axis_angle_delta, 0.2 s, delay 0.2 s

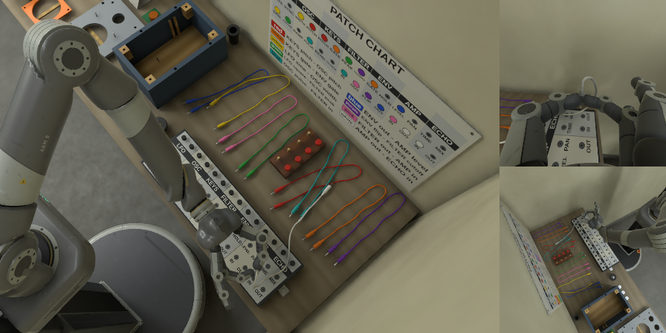R 368 -368 163, -11 -97 -22, -99 11 2, 3, tips 0 -16 159, 30 94 177, 0 10 161, -30 94 177. Base. Camera 311 -425 1184, 23 22 -95, 66 -75 -2

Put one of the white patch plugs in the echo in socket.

position: -0.9 0.0 -5.7; rotation: 0.64 0.20 -0.74 0.6; gripper: 0.0; thumb: 0.0 1.9 -1.4; index: 0.0 0.0 0.0; middle: 0.0 -2.9 -2.2; ring: 0.0 0.0 0.0
base: 0.0 0.0 0.0
